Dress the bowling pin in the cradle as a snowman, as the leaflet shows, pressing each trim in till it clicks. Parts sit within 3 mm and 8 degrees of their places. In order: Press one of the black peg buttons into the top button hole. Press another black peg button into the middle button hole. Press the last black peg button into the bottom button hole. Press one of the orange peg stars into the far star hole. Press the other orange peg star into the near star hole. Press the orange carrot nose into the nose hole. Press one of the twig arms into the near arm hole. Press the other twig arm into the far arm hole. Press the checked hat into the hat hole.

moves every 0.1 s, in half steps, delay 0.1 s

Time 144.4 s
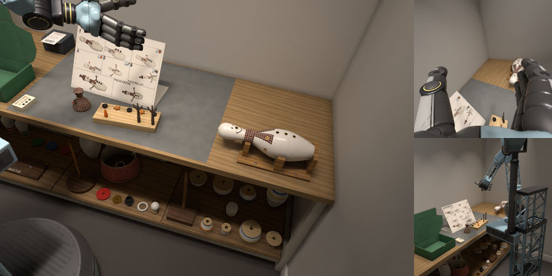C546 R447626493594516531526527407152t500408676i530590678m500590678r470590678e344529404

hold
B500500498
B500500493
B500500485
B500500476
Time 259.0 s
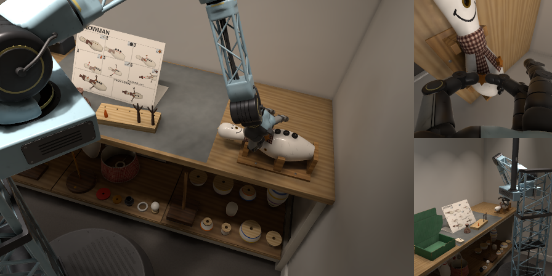C546 R570711454545579541549439562011t500480657i530595676m500514660r470595676e490557461

R505508504
R506508502
hold
hold
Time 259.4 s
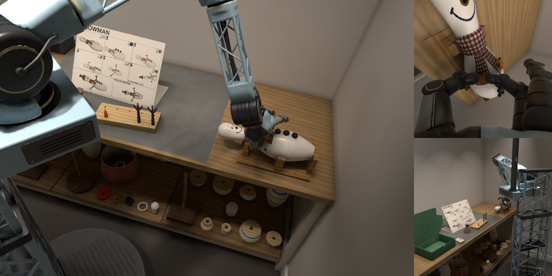C546 R571713455545579541549439562011t500480657i530595676m500514660r470595676e491559461

hold
Rt500504499m500493497r500499500
Rt500501500m500498499r500499500
Rt500499500m500501500r500501500
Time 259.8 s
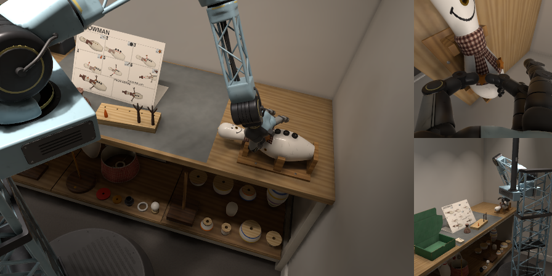C546 R571713455546579541549439562011t500480658i530595676m500514660r470595676e491559462

Rr500501500
Rt500499500m500501500
Rt500498500m500501500
Rt500496500m500503500
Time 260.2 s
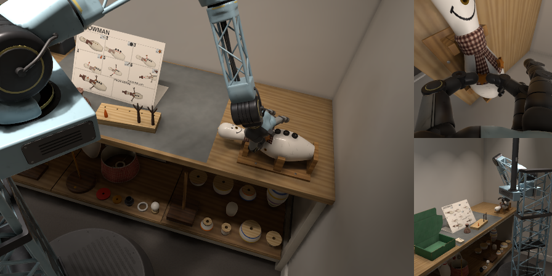C546 R571713455546579541549439562014t500479658i530595676m500516660r470596676e491559461

Rt500495500m500505500
Rt500497500i500502499r500502499
Rt500499500i500515492m500504500r500515492
Rt500501500i500517491m500502500r500519489
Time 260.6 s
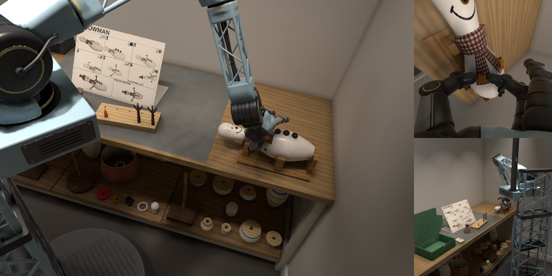C546 R571713455546579541549439562022t500475658i530595676m500520660r470596676e491559461

Ri500517490r500522486
Ri500515489r500515489
Ri500513490r500510492
R498498499i500510492r500505496
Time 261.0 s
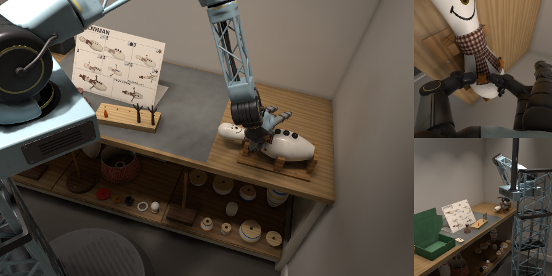C546 R571713455546579541549439562023t500476658i530614665m500522660r470619662e491559461

R497494497r500505496
R494488494t500502500i500503498m500498500
R494486492t500505500m500495500e493492504
R497488491e493492504
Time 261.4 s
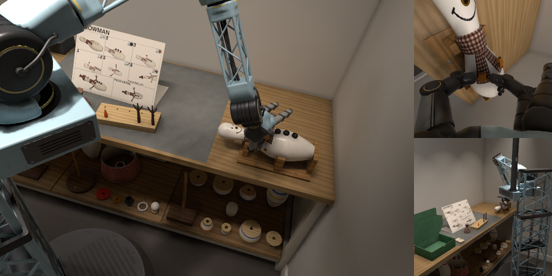C546 R571711454546579541549439562022t500476658i530624657m500522660r470624658e491558461

R500492492t500504500m500495500e498494499
R505496491t500503500m500495500e503496497
Rt500503500m500495500e502500499
R504504499t500503500m500495500
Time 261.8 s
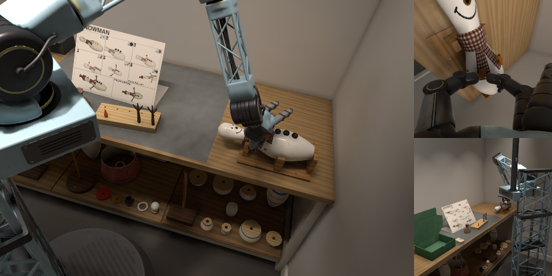C546 R570710452546579541549439562012t500481658i530625657m500516660r470623659e490557461

R503506503t500504500m500495500
R505508504t500504500m500495500
R507512504t500504500m500495500
R508514507t500505500
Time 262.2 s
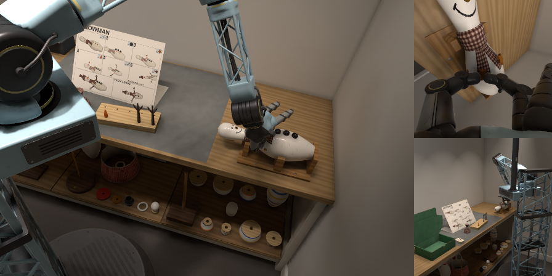C546 R571711453546579541549439562003t500484658i530625657m500510660r470623659e491558461

R510516509
R511520512t500499500m500500501
R511518512t500501499i500498501m500496499r500500499
Rt500503498i500494505m500493497r500496503
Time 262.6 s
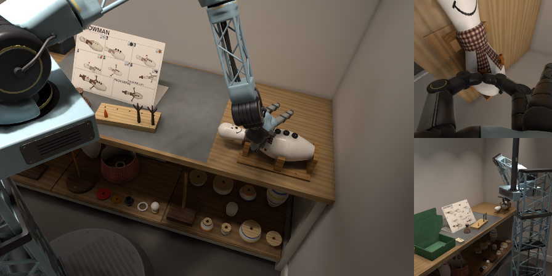C546 R572712453546579541549439562000t500487657i530625657m500508659r470623659e491559461

Rt500505499i500493506m500491497r500493506
Ri500492506r500493506
R508510509t500504500i500492506r500494504
R501498502i500492506r500495504
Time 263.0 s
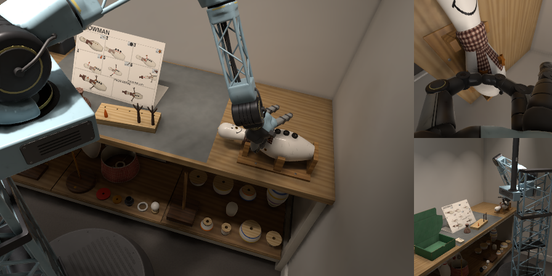C546 R572712453546579541549439562000t500487655i530618663m500506656r470615666e491559461

R490484497i500494504m500494499
R468468494503506503500t500499501i500499500m500501500r500503498
R443458495504512507500t500491501i500508494m500512501r500509493
R419460506509520513500t500485503i500513490m500519502r500513490
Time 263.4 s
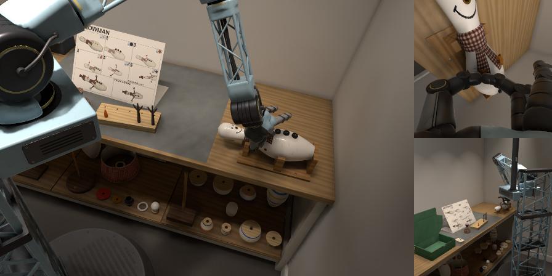C546 R569709453546579541551439561000t500487657i530610668m500506658r470610669e490555461

R400468518511526518500t500487501i500512490m500518502r500512490e459432504
R390474523511528520500e454438507
R387478526511528520500i500504497e451442508
R387484526511528520500t500498500i500501500e453448509
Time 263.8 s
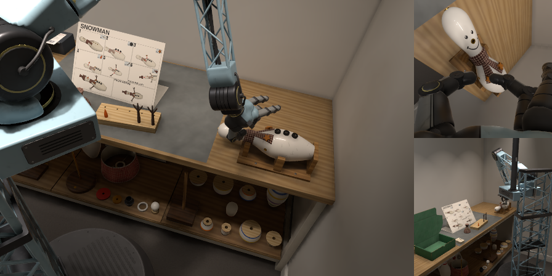C546 R550702455544581539567442547027t500474658i530623658m500524660r470623658e482542462

R387490528511528520500i500501500e453456509
R387492528509528519500e453462511
R387494528509526519500e450466514
R389496529509526517500e451472516
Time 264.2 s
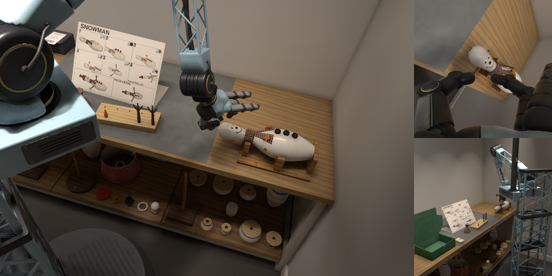C546 R526699461541584536582449527031t500472658i530625656m500526660r470625657e471532464

R389502529507528517500
R389504529507528517500
R386504530507526517500
R389506529508526515500e443492522
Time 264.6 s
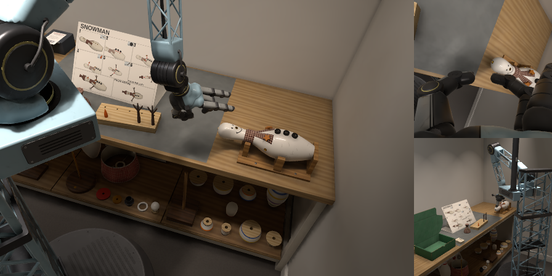C546 R503699466538586534591458506031t500472658i530625657m500526660r470625657e460527468

R389510529508528515500e442498526
R388514530507528517500e442500526
R389514529505528516500e442502526
R389516529506528514500e442506526
